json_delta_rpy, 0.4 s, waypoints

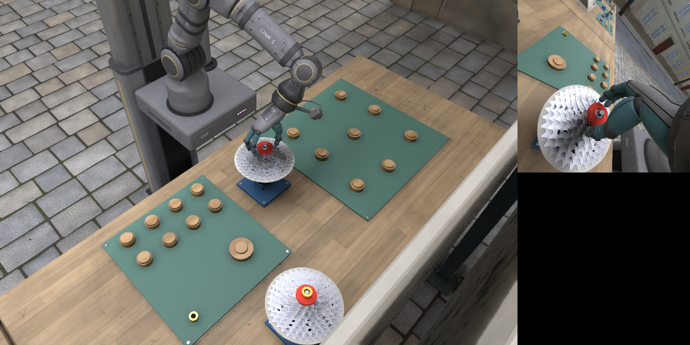R 429 -37 157, 0 0 -100, -35 -94 0, 50, tips 13 8 105, 21 70 105, 5 70 105. Base. Camera 915 -550 892, -45 46 -77, 70 71 1

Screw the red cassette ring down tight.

{"arm": {"position": {"x": -1.1, "y": -0.9, "z": 1.0}, "rotation": {"roll": 0.0, "pitch": 0.0, "yaw": 46.6}, "thumb": {"thumb_x": 0.2, "thumb_y": -0.6, "thumb_z": -0.1}, "index": {"index_x": 0.0, "index_y": -0.1, "index_z": 0.0}, "middle": {"middle_x": 0.0, "middle_y": 0.2, "middle_z": 0.0}}, "base": {"forward": 0.2, "left": 0.2, "turn_left": 0.0}}
